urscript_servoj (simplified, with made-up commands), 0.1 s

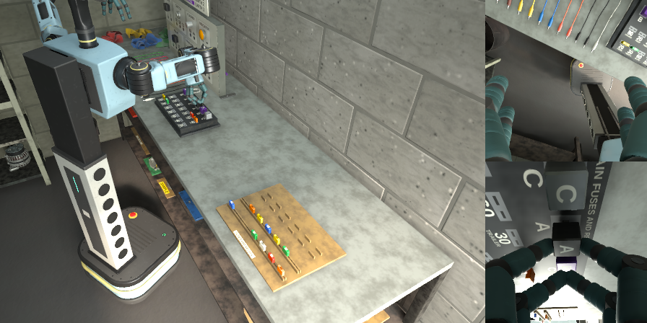R joints 91 23 -108 87 90 -99 90, 451 -157 927, -17 -41 -90, 91 -42 2, 19, tips 18 -17 129, 19 18 130, -19 5 126, -19 -5 126. L joints 154 53 -122 98 -52 107 -50, 401 272 1261, 0 0 -100, 0 -100 0, 112, tips 19 66 131, 19 -66 131, -19 -66 131, -19 66 131. Torso joints 730. Base. Camera -718 -1222 1828, 64 44 -63, 58 -82 1
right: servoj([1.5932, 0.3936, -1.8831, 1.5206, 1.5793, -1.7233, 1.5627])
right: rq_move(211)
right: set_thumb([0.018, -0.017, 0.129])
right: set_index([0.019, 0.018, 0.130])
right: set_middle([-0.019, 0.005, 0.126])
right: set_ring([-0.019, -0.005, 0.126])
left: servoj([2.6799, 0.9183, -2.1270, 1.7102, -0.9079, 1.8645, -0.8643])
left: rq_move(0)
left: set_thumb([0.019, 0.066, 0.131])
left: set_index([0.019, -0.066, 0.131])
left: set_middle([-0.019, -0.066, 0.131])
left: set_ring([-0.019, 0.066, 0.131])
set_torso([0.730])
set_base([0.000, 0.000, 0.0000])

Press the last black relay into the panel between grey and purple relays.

right: servoj([1.5792, 0.3910, -1.8890, 1.5130, 1.5686, -1.7106, 1.5610])
right: rq_move(245)
right: set_thumb([0.019, 0.012, 0.114])
right: set_index([0.019, -0.026, 0.096])
right: set_middle([-0.019, -0.024, 0.102])
right: set_ring([-0.019, 0.025, 0.102])
left: servoj([2.6768, 0.9154, -2.1275, 1.7059, -0.9084, 1.8636, -0.8667])
set_base([0.000, 0.000, 0.0001])
